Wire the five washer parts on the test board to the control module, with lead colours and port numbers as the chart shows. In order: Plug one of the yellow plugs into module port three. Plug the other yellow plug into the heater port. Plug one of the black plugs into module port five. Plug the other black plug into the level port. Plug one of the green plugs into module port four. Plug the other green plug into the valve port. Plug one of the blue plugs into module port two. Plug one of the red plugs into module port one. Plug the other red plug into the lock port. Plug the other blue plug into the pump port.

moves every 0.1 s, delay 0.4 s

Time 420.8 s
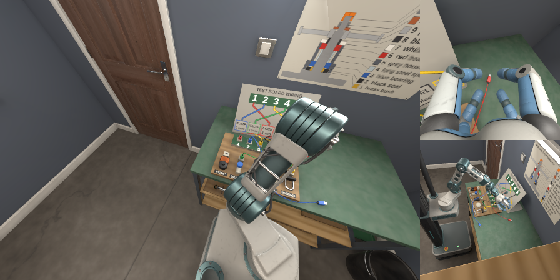C552 R643635363566566537517535408050t500466658i535500657m500535658r465500658e552552303 E520552

R507515500
hold
hold
hold
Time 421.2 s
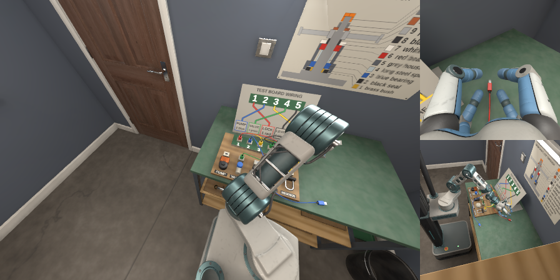C552 R653650363572556541502557418050t500466658i535500657m500535658r465500658e564562308 E520552

hold
R506514506t500506500i495500500m500495500r505500500
R512526511500499501500
R510521509i495500500m500495500r505500500
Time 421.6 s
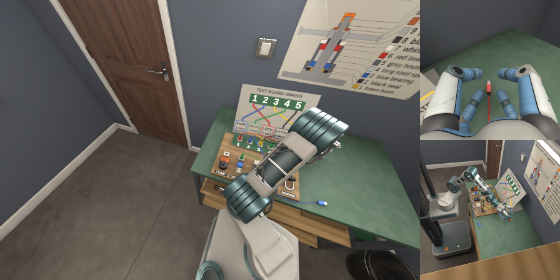C552 R654654363573555541501559419050t500466658i535500657m500535658r465500658e567564310 E520552

Rt500504500i495500500m500495500r505500500
R499499500t500503499i497500499m500496499r504500499
R500502500t500505498i493500497m500493497r507500497
R501510500t500502499i498500499m500498499r502500499
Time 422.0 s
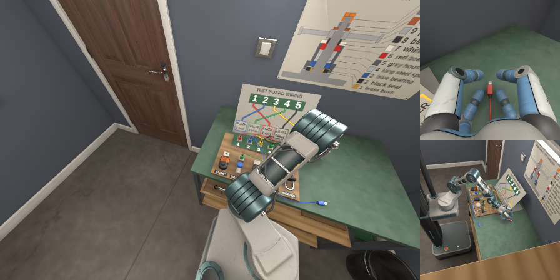C552 R657661366572555541501559419041t500470658i531500657m500531658r469500658e571568313 E520552

R501516500t500503499i495500499m500495499r505500499
R500513500t500502501i494500502m500499502r501500502
R499507500m500498501r502500501
Rt500502501i498500501m500498501r502500501
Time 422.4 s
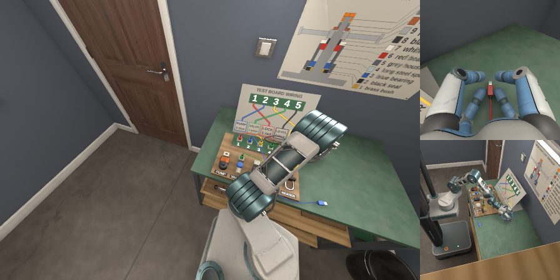C552 R658662366572555542502559419031t500475656i526500656m500525656r475500656e572570314 E520552

R499501500t500504500i498500500m500496500r504500500
Rt500504500m500496500r504500500
Rt500501499i495500498m500497498r503500498
Rt500501498i493500497m500495497r505500497
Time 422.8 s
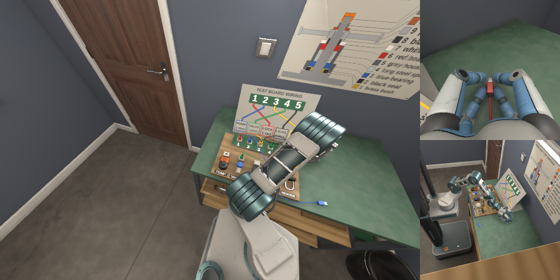C552 R658666366572555542502559419027t500477657i520500657m500523657r477500657e575573315 E520552

R501498500
R500490500
R500481500
R500474500
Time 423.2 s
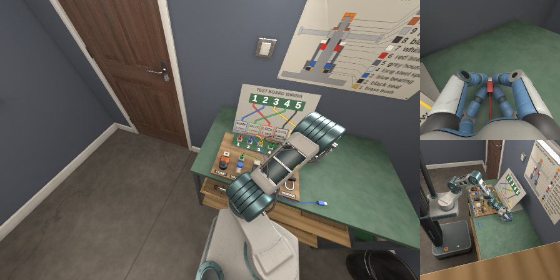C552 R658667366572555542502559419022t500480657i518500657m500521657r479500657e575573315 E520552

R500474500
R500484500
hold
R500500500
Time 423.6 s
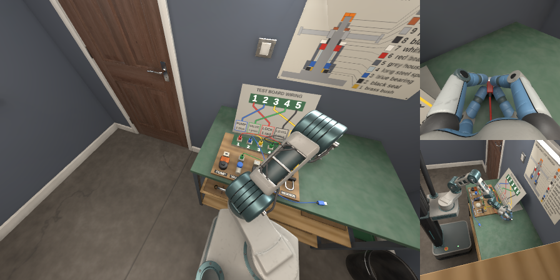C552 R658661366572555542502559419020t500481655i513500654m500521656r479500656e573570314 E520552

hold
hold
hold
hold
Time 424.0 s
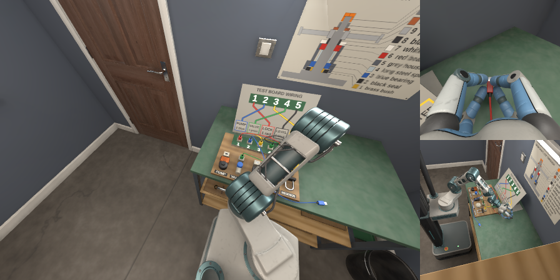C552 R657655366572555542502559419020t500481655i513500654m500521656r479500656e570566312 E520552

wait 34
R499498500500499500500
R494487498499494501500
R486474497498488503500
R478465495497482504500
R473463496496477505500
R470467496496475504500
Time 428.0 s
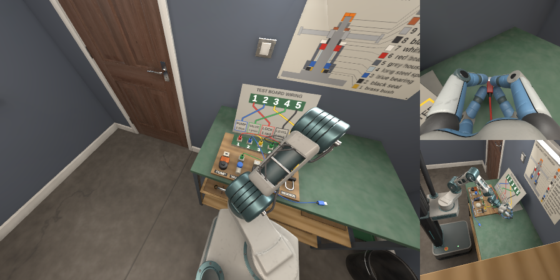C552 R657655366572555542502559419020t500481655i513500654m500521656r479500656e570566312 E520552

R469472496497474504500
R468476497497474503500
R468479497497474502500
R468482497497474502500
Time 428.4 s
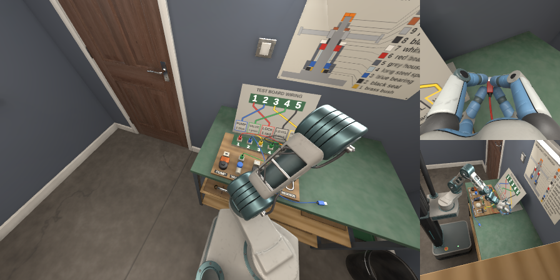C552 R648642365557561555519556419020t500481655i513500654m500521656r479500656e565556301 E520552

R468484496497474502500
R467487496497473502500
R465489495497473501500
R464492494498474501500e507503497
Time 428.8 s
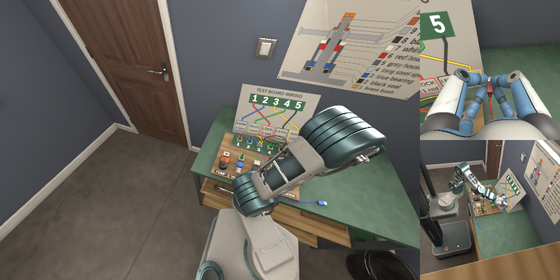C552 R634632364532565569545553428020t500481655i513500654m500521656r479500656e561550293 E520552

R462494494499474501500e508505498
R461498493499473501500
R461501492500473500500
R461503491500474501500
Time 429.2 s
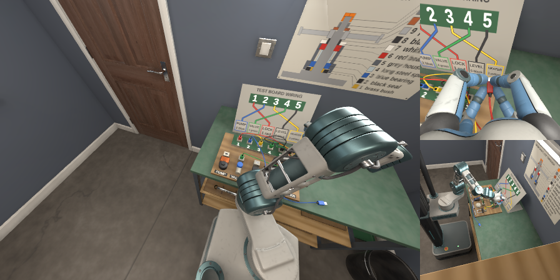C552 R619626362504569572568551448020t500481655i513500654m500521656r479500656e563549291 E520552

R460504491500474501500
R459505491500474501500
R456507491499474501500
R453510490499475500500
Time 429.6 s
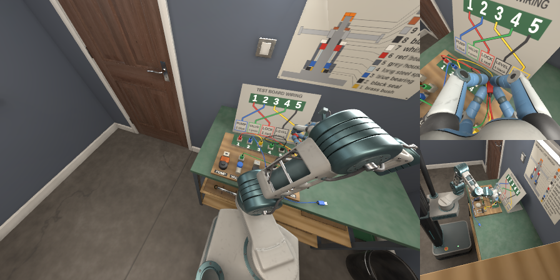C552 R602625359478570568583550476020t500481655i513500654m500521656r479500656e565550290 E520552

R452512490500476500500
R452513490500478501500
R455514491499480501500
R463512492499484500500
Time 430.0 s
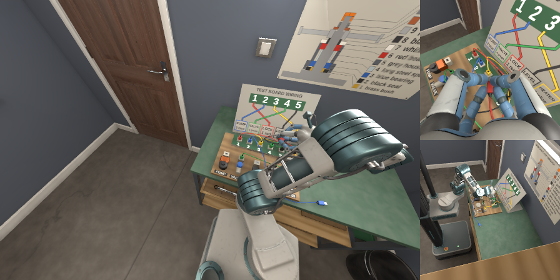C552 R583627355454570555586550508020t500481655i513500654m500521656r479500656e567551292 E520552

R472508494500488500500
R485504496
hold
R500500500
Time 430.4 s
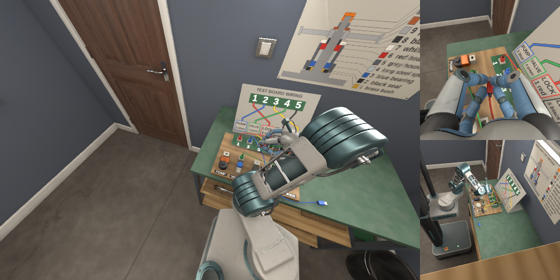C552 R563632350439570537579551535020t500481655i513500654m500521656r479500656e563552294 E520552

hold
hold
hold
hold
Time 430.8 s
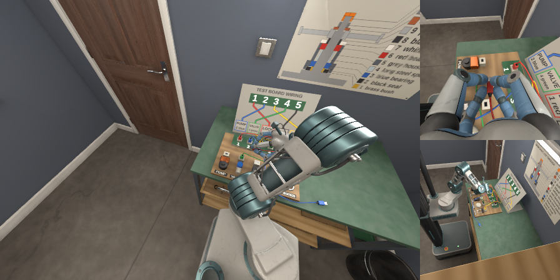C552 R555635348435570531575550543020t500481655i513500654m500521656r479500656e560552295 E520552

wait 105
R500501500497499494500
R499501501495499487500
R498501502493499481500
R498501501492499478500
R499501501491499477500
R498501502491499477500
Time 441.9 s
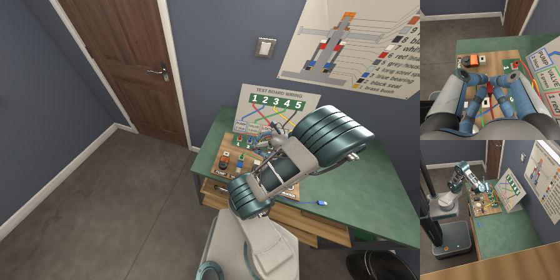C552 R555635348439574528577547542020t500481655i513500654m500521656r479500656e558552295 E520552

R498501502491499476500
R499501502491499476500
R498501502491499476500e468503492
R498502502491498476500
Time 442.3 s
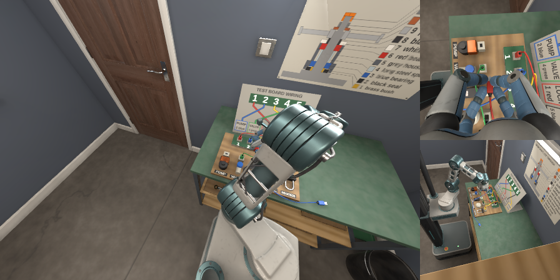C552 R556636349464592518588527539020t500481655i513500654m500521656r479500656e541548291 E520552

R497502501490498476500
R498502502490499476500
R498503502490499476500
R498504501490499476500
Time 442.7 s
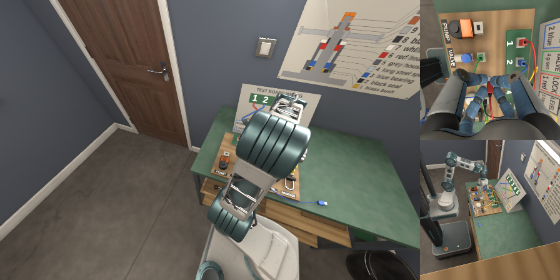C552 R556637349496600505592501539020t500481655i513500654m500521656r479500656e526547287 E520552

R498504501490499476500
R498505500490499478500
R499511500493499484500
R501519500495499490500
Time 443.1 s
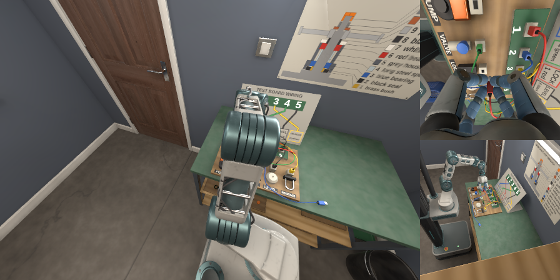C552 R556638349529595492588477543020t500481655i513500654m500521656r479500656e518549292 E520552

R502524498497500494500
R502524498499500498500
R501515498
hold
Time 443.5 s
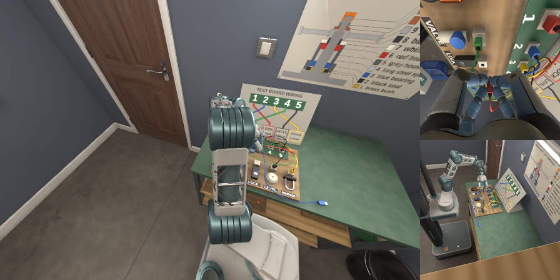C552 R556641349553583482579460547020t500481655i513500654m500521656r479500656e510555304 E520552

hold
hold
hold
hold
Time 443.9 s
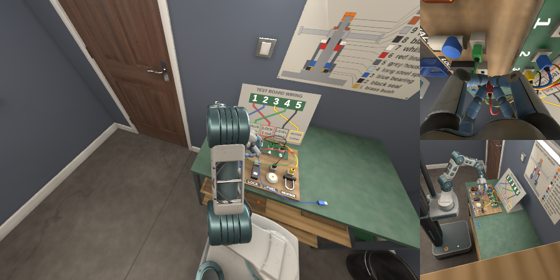C552 R557649349555581481577459548020t500482655i513500654m500521656r479500656e509559308 E520552

hold
hold
hold
hold
hold
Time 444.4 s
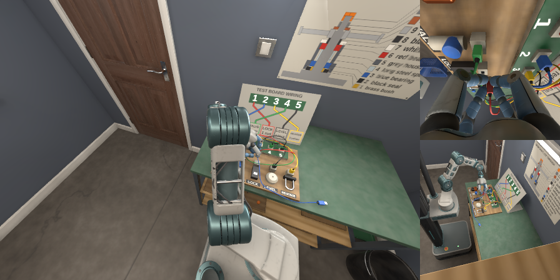C552 R557649348555581481577459548020t500482655i513500654m500521656r479500656e509559308 E520552

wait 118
R498498501
R496495502
R495494502
R495495501
